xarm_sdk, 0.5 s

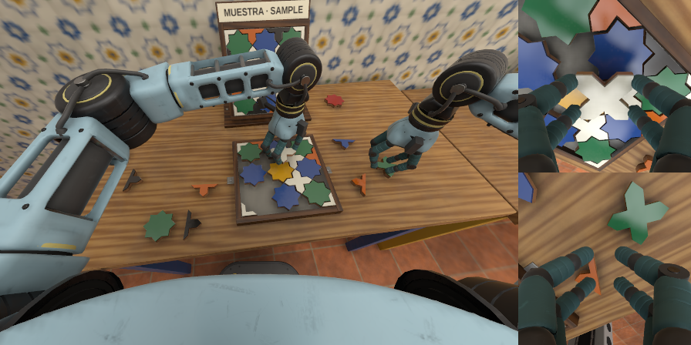R 393 -331 68, 0 0 -100, -44 -90 0, 20, tips 19 -18 131, 19 18 131, -19 18 131, -19 -18 131. L 435 -65 67, 1 0 -100, 71 -71 0, 50, tips 19 33 131, 19 -33 131, -19 -33 131, -19 33 131. Base. Head 0 57. Camera 122 -1 440, 54 0 -84, 0 -100 0
right.set_servo_cartesian([393.2, -330.7, 68.5, 179.9, -0.1, -25.8])
right.set_gripper_position(152)
right.move_thumb(18.6, -18.2, 131.3)
right.move_index(18.6, 17.9, 131.2)
right.move_middle(-18.6, 17.6, 131.3)
right.move_ring(-18.6, -17.8, 131.1)
left.set_servo_cartesian([434.7, -65.5, 67.2, 179.8, -0.2, 45.0])
left.set_gripper_position(381)
left.move_thumb(18.6, 33.0, 130.6)
left.move_index(18.6, -33.2, 130.9)
left.move_middle(-18.6, -33.2, 131.0)
left.move_ring(-18.6, 33.1, 130.9)
base.move(0.0, 0.0, 0.0)
head.move(-0.1, 57.3)

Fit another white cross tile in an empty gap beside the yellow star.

right.set_servo_cartesian([393.1, -330.9, 68.1, 179.9, 0.0, -25.8])
right.set_gripper_position(154)
right.move_thumb(18.6, -18.2, 131.5)
right.move_index(18.6, 18.2, 131.2)
right.move_middle(-18.6, 17.8, 131.4)
right.move_ring(-18.6, -18.1, 131.2)
left.set_servo_cartesian([434.3, -65.8, 67.5, 179.8, -0.2, 45.0])
left.set_gripper_position(269)
left.move_thumb(18.6, 25.5, 129.1)
left.move_index(18.6, -19.5, 128.3)
left.move_middle(-18.6, -19.4, 128.4)
left.move_ring(-18.6, 19.8, 128.3)
base.move(-71.8, -13.7, 7.1)
head.move(-0.2, 57.3)
